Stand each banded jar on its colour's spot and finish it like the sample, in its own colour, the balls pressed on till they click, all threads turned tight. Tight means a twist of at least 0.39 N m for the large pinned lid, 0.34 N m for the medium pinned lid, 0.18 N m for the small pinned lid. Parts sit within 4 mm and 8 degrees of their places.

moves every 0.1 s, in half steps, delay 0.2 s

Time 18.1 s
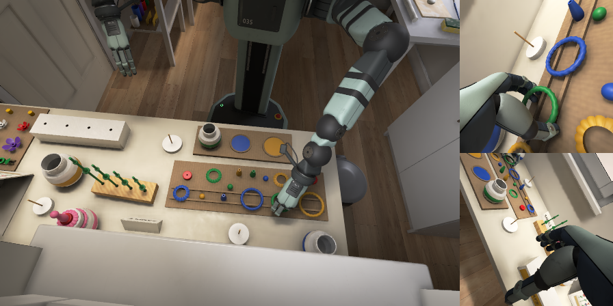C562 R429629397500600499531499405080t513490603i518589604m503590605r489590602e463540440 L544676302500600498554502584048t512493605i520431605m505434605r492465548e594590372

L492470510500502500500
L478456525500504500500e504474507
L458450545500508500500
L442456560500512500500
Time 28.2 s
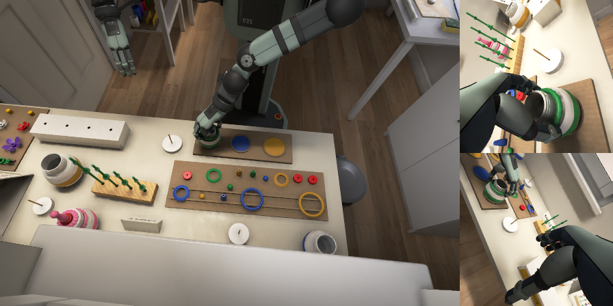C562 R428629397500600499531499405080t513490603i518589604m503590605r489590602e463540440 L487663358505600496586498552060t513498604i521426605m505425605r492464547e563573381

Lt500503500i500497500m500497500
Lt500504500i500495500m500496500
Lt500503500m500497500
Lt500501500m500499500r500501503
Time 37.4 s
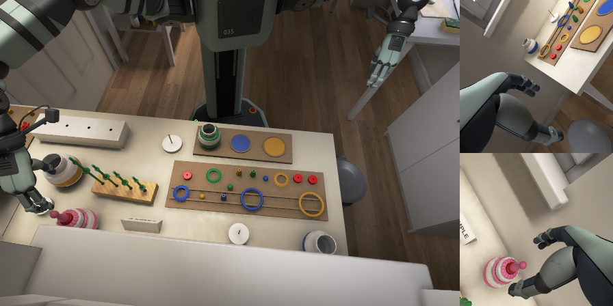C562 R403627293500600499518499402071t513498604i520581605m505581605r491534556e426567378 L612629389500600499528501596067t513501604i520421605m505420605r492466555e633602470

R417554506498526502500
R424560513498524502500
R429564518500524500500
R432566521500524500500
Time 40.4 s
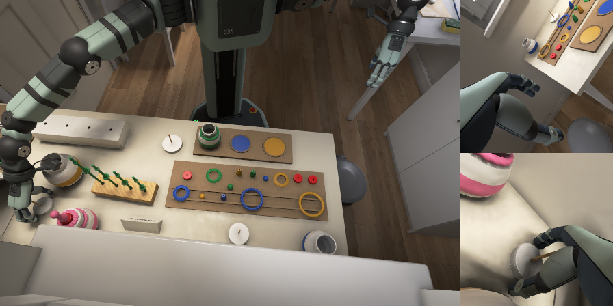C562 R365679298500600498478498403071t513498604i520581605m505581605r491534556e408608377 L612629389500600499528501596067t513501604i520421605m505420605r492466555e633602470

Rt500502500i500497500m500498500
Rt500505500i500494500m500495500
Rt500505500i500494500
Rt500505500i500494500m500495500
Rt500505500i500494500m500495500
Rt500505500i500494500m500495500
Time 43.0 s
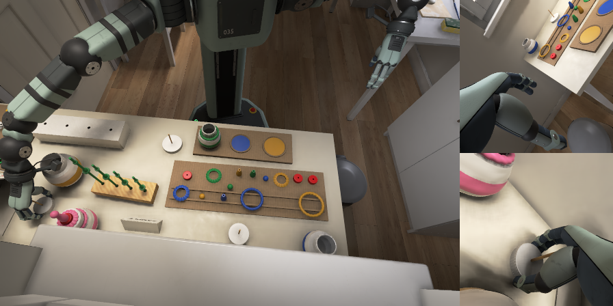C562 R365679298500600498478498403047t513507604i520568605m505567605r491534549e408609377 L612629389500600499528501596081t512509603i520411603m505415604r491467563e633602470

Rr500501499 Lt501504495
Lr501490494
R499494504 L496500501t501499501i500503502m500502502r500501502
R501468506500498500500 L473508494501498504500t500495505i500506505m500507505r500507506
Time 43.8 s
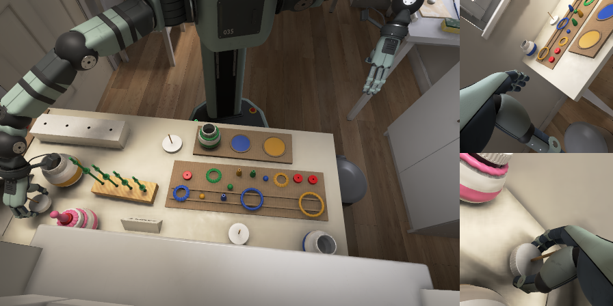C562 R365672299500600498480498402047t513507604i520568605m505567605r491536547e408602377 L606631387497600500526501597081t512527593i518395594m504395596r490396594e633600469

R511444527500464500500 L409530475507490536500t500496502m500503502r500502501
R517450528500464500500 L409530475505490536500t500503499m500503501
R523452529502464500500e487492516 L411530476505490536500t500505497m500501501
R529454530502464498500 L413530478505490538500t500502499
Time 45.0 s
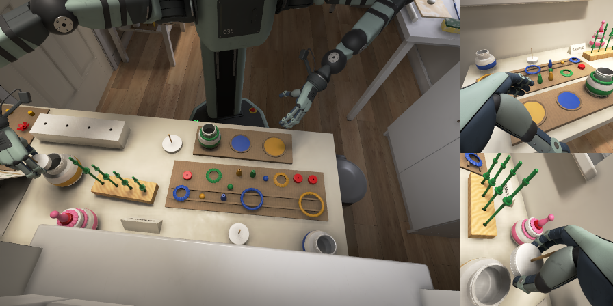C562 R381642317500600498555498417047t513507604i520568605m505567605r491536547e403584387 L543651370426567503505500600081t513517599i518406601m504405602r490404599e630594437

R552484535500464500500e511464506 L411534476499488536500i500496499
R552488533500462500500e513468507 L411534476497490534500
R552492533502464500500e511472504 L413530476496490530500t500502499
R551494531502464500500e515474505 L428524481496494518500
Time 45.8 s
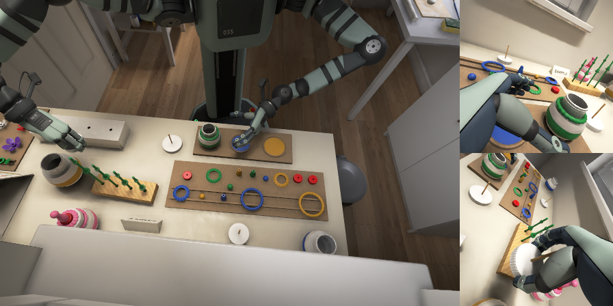C562 R403637331500600498591499460047t513507604i520568605m505567605r491536547e409569390 L506663359405531493492500600081t513516600i518405601m504405602r490404599e611623407

R555500530500464500500e524482493
R554500527500464500500e527484489
R553502529500464500500e529482489
R553504529500464500500e533484486
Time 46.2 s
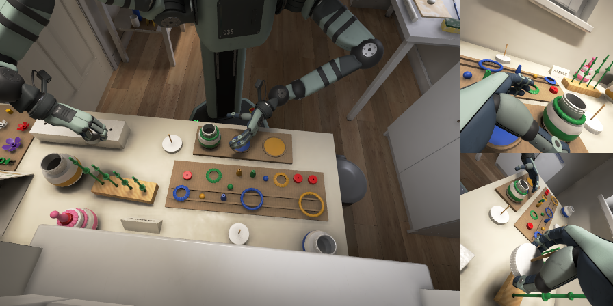C562 R414637337500600498599499487047t513507604i520568605m505567605r491536547e415563390 L505663359405530492492500600081t513516600i518405601m504405602r490404599e610624406

R554504527500464500500e535486487
R554506527502464500500e535486487
R554506527502464500500e542488484
R554506525500464500500e549490479
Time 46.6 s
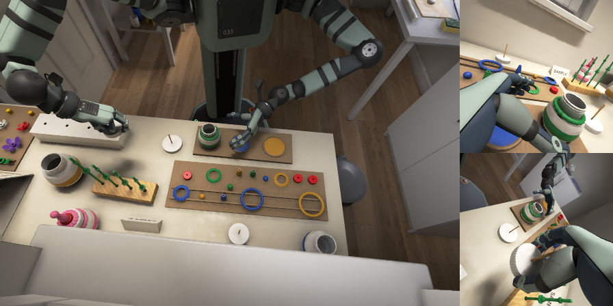C562 R426639343501600498599500515047t513507604i520568605m505567605r491536547e423559388 L505663359405531492492500600081t513516600i518405601m504405602r490404599e609624406

R554508525500464500500e548490483
R554508523500464500500e547490489
R554508525500464500500e553492488
R554508525500464500500
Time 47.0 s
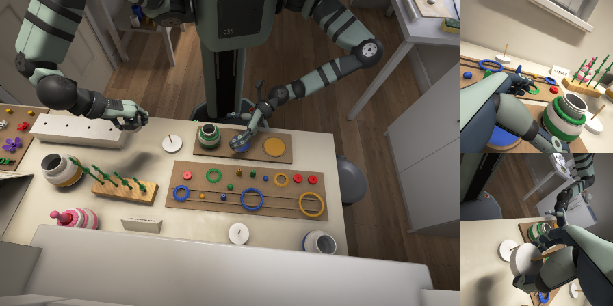C562 R438641348500600499591500542047t513507604i520568605m505567605r491536547e433556384 L505663359405531492492500600081t513516600i518405601m504405602r490404599e609624406

R554510523500464500500
R555510521500464500500
R555510521500464500500
R555512521500464500500
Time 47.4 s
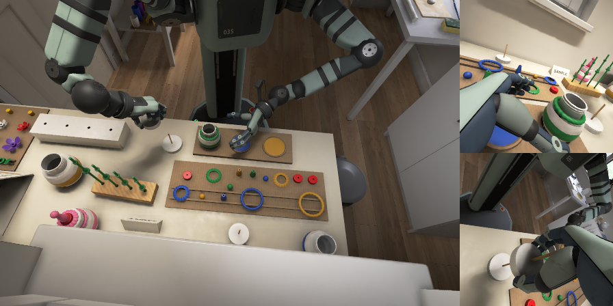C562 R450643353500600499576500565047t513507604i520568605m505567605r491536547e447554381 L505663359405531492492500600081t513516600i518405601m504405602r490404599e609624406

R555514519500464500500
R554512517500464500500
R554512517500464500500
R556514517498464500500
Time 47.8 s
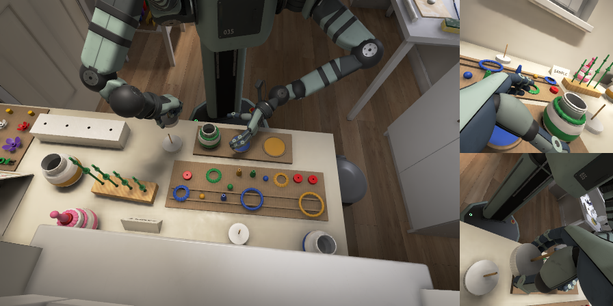C562 R462646357500600499554500584047t513507604i520568605m505567605r491536547e462555380 L505663359405531492492500600081t513516600i518405601m504405602r490404599e609624406

R556516515498464500500e549506508
R563516511500468500500e540508506
R562516506500474500500e538516502
R540512506500484500500e524512501
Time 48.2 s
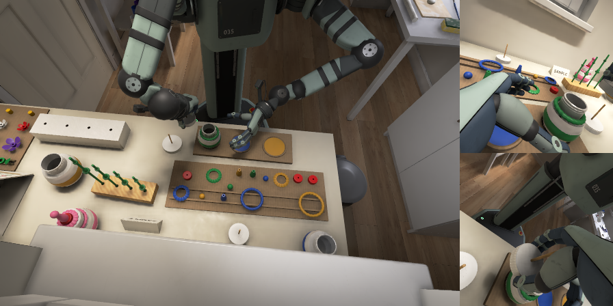C562 R474650361500600499529501596047t513507604i520568605m505567605r491536547e475557381 L505663359405530492492500600081t513516600i518405601m504405602r490404599e609624406

hold
R500498502
hold
hold
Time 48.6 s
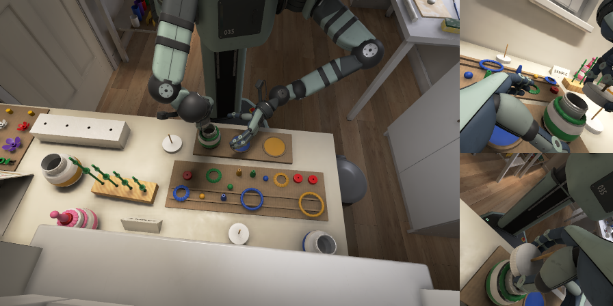C562 R484652362500600499516501599047t513507604i520568605m505567605r491536547e481559382 L506663359405530492492500600081t513516600i518405601m504405602r490404599e609624406

hold
R498500502t502519498m500492499 L502500500
R496500501 L502502500
hold
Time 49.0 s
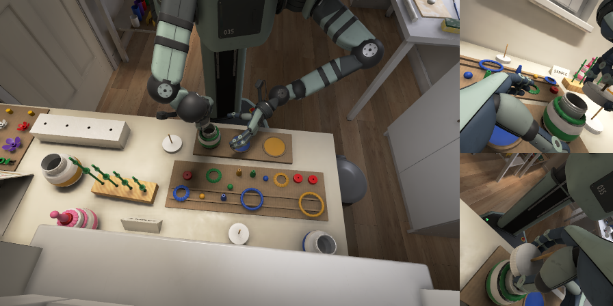C562 R483652361501600499516501599047t513507604i520568605m505567605r491536547e481559382 L505663359405530492492500600081t513516600i518405601m504405602r490404599e609624406

hold
hold
R521506496
R538510491 L500500500498500498500
R528508493502500500500 L500500498
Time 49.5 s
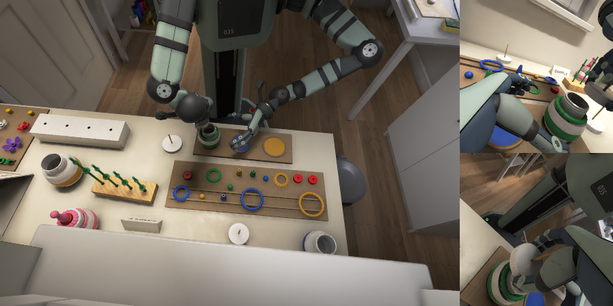C562 R483652361501600499516501599047t513507605i520568605m505567606r491536547e481559382 L506664359405531492492500600081t513516600i518405601m504405602r490404599e610624406

hold
R500498502
hold
hold
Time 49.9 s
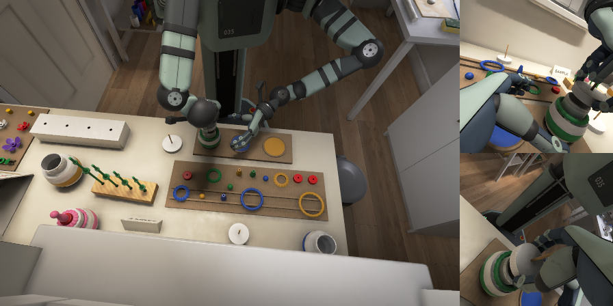C562 R489654360500600500516500599047t513507605i520568605m505567606r491536547e481561380 L506664358405531492492501600081t513516600i518405601m504405602r490404599e609623406

R500500502
R500506498
R499518494500498498500
R499526494
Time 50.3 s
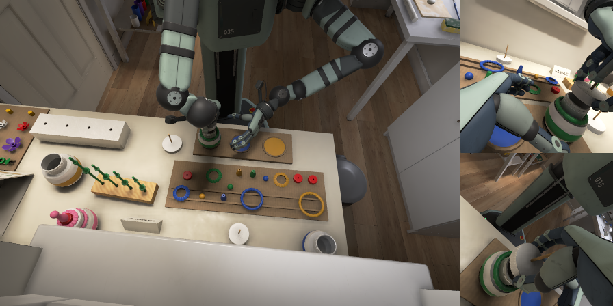C562 R489654360500600500516500599047t513507605i520568605m505567606r491536547e480561380 L506664358405531492492501600081t513516600i518405601m504405602r490404599e609623406

R498526498
R500518500498500500500
hold
hold
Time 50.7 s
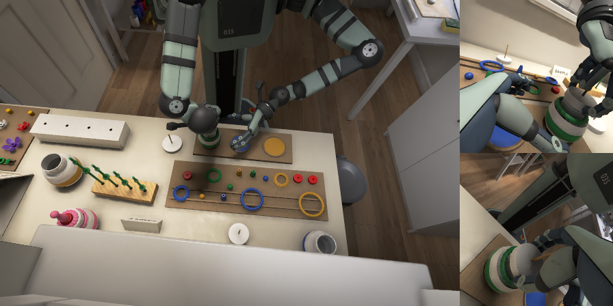C562 R489659358501600501515499599047t513507605i520568605m505567606r491536547e481565377 L506664358405531492492501600081t513516600i518405601m504405602r490404599e609623406

hold
hold
L474506499
L447514497500502502500
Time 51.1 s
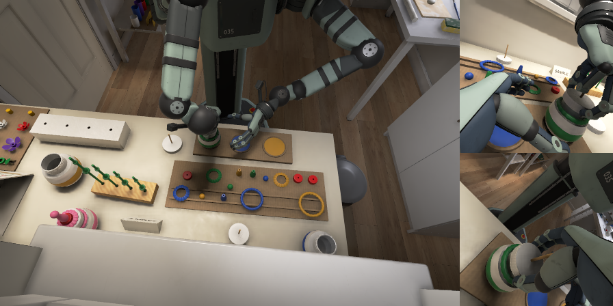C562 R489659358501600500515500599047t513508605i520568605m505567605r491536547e481565377 L506664358405531492492501600081t513516600i518405601m504405602r490404599e609623406

L436518495
L436518495
L447514497
L465510501e471520490
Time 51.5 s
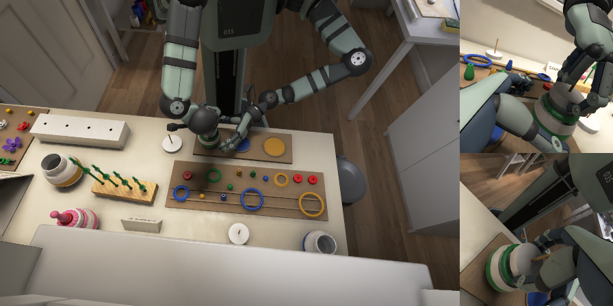C562 R489659358501600500515500599047t513508605i520568605m506567605r491536547e481565377 L495667357405530493493501600081t513516600i518405601m504404602r490404599e602627401

L482504500e486514497
hold
L500498502
Lt500499501i500501501m500501501r500502501
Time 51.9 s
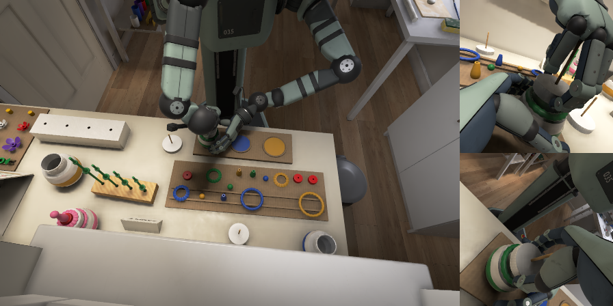C562 R489659358501600500515500599047t513507605i520568605m506567605r491536547e481565377 L488669357405531493492501600081t513516600i518405601m504404602r490404599e595632398

Lt500496503i500505503m500505503r500505503
Lr500505503
Lt500494503i500507503m500506502r500505502
Lt500493502i500505502m500505501r500506501
Lt500494502i500504502m500505501r500506500
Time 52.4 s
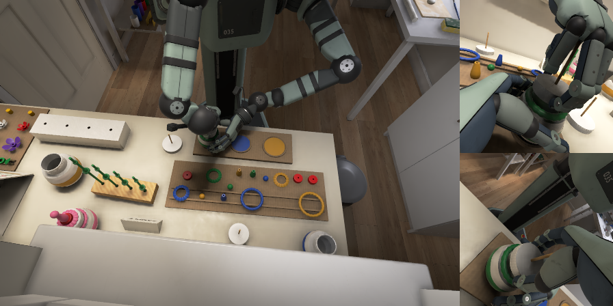C562 R489659358502600500515500599047t513507605i520568605m506567605r491536547e481565377 L488669357405531493493501600081t513513602i518409603m504409605r490409602e595632398

Lt500497501m500505500r500505500
Li500504501m500505500r500505500
Lt500498500i500504500m500505500r500505500
Lt500495500i500502500m500505500r500505500
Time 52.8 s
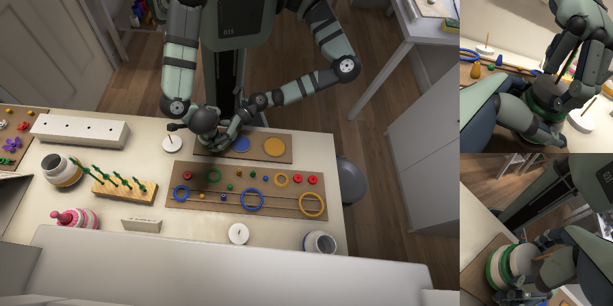C562 R489659358502600500515500599047t513507605i520568605m506567605r491536547e481565377 L488669357405531493493501600080t513507604i518414605m504415605r490415602e595632398

Lt500495500i500496499m500505500r500505500
Rt500519498 Lt500495500m500505500r500505500
Lt500499500i500496499m499500500r500501500
Lt500482502i500508502m500505500r500503500
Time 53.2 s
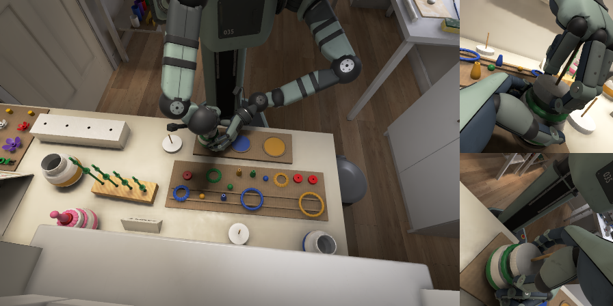C562 R489659358502600500515500599047t513508605i520568605m506567605r491536547e481565377 L488669357405531492492501600073t513503604i518416606m504420605r490421602e595632398

Lt501464498i499519503m500511499r500506501
Lt503452492i499527502m500516499r500508501
Lt502454491i499522501r500509501
R500502502 Lt502454491m500517499
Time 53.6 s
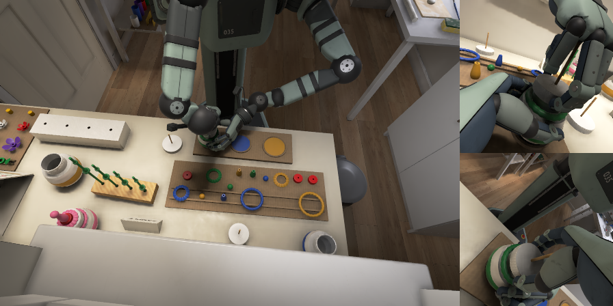C562 R489659358501600500515500599047t513508605i520568605m506567605r491536547e481565377 L488669357405530493493501600067t513500605i517420607m503420605r489420602e595632398

Lt502454490
hold
Lt501454490r501509500
R500502502500506500500
R500502502500544500500t502520497m500491498
R502502502500584500500
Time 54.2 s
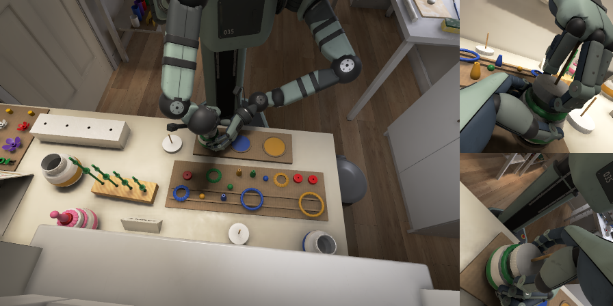C562 R489659358501600500516500599047t512508605i520568605m506567605r491536547e481565377 L488669357405531493493501600065t514499605i517422607m503420605r489421602e595632398

R500502502500602498500
R500502500502604498500
R502502500502604500500
R502502500502606500500
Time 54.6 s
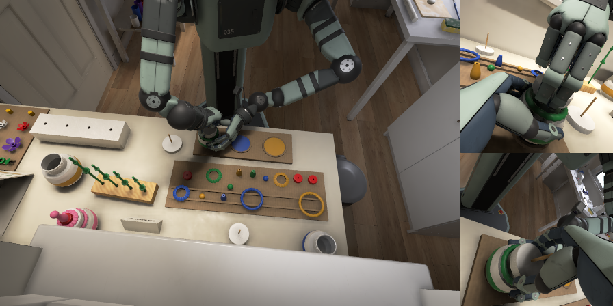C562 R489659358502600500570499571047t512507604i520567605m506567605r491536547e471561377 L488669357405531493493501600065t514499605i517422607m503420605r489421602e595632398

R500502500502606500500
R500502500500598500500
R500502502500560500500 Lt500454490m501517498
R500502502500522498500
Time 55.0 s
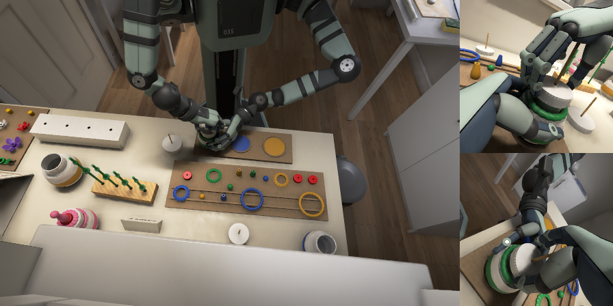C562 R489660358501600500600499501047t512507604i520567605m506566605r491536547e463554382 L488669357405531493493501600065t514499605i517422607m503420605r489421602e595632398

hold
R502502502500500500500
R500500502500500500500
Rt504521498
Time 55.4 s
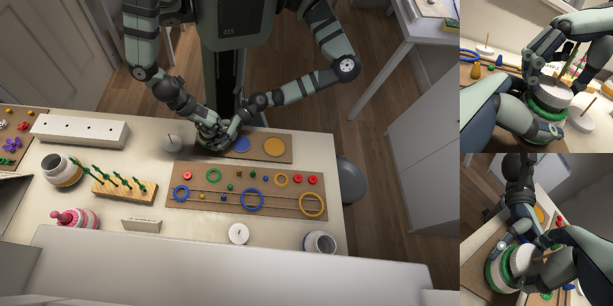C562 R489660358502600500598498483047t512507604i520567605m506566605r491536547e462551384 L488669357405531493493501600065t514499605i517422607m504420605r489421602e595632398

hold
Lt499454491i500518501r502509500
R500498502
hold
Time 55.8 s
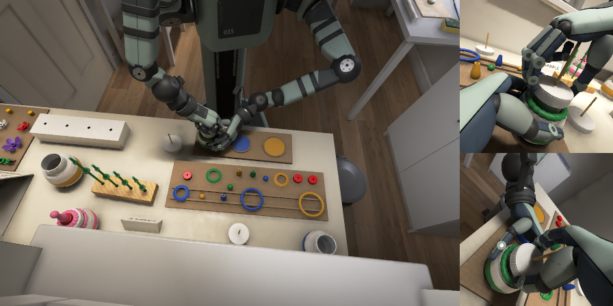C562 R489660357502600500598498483047t513507604i520567605m506566605r491536547e462551384 L488669357405531493493501600065t514499605i517422607m504420605r489421602e595632398

hold
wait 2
Re484500499
R500500502e459498500
Re442498503
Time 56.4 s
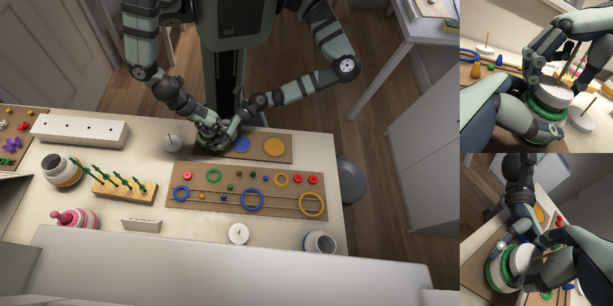C562 R489659357502600500598498483047t513507604i520567605m506567605r491536547e462551384 L488669357405531493493501600066t514499605i518422607m504420605r490421602e595632398

R500500502e436502501
Re436506501
R502502502t501516499i499492499m499494499e441510500
R501502504500498500500t500505500i500497500m500498500e465510499
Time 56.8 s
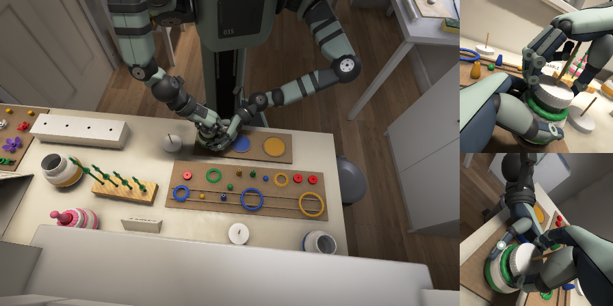C562 R489659357502600500598498483047t514507604i520567605m506567605r491536547e451550385 L488669357405531493493501600066t513499605i518422607m504420605r490421602e595632398

R503504505t500499500i500501500m500501500e491506496
R504504503500496502500e502506492
R502502502500494500500i500501500m500501500e504504493
R500502502500490500500t501500500i500502500m500501500e504506493 Lt498454491
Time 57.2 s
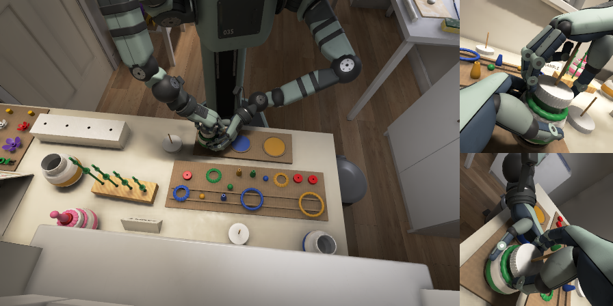C562 R489660358502600500599498484050t513505604i520568605m505567605r491536547e442552385 L488669357405531493493501600066t514499605i518422607m504420605r490421602e595632398

R500500502500482500500t501498500i500504500m500503500
R502498502500448500500t500494500i500508500m500510500r500499502 L502500502
R504500503498414500500t499495500m500509500r500499504
R504500503498398500500t499498500m500506500r500499504 L504500503
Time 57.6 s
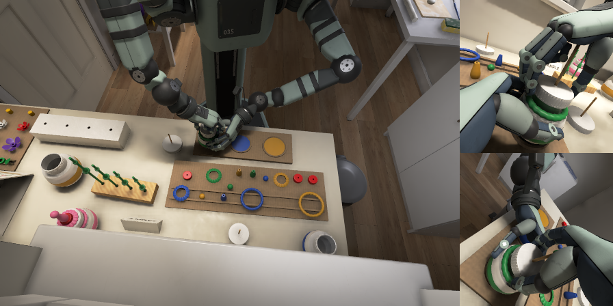C562 R489660358502600500600498498054t514503604i520571605m505569605r491536547e443552384 L488669357405531493492501600066t513499605i518422607m504420605r490421602e595632398

R504498503498396500500t499501500m500501500r500499505
R504498503498396500500t499502500r500499504 L504500503
R502498502498396502500t500502500r500499504
R500498502498396502500
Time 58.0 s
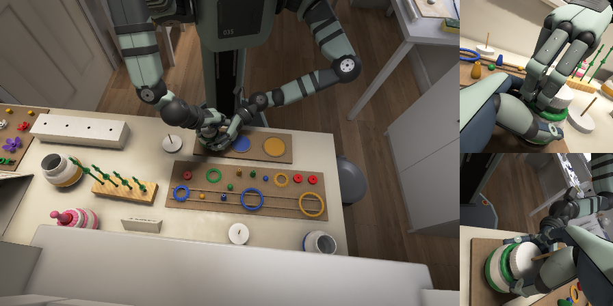C562 R489660358502600500579499561064t513500604i520577605m505577605r491535551e452557378 L488669357405531493493501600065t513499605i518422607m504420605r490421602e595632398

R500498502500396502500t500501500
R502498502500396502500
R502498502499406504500
R502498502499442504500
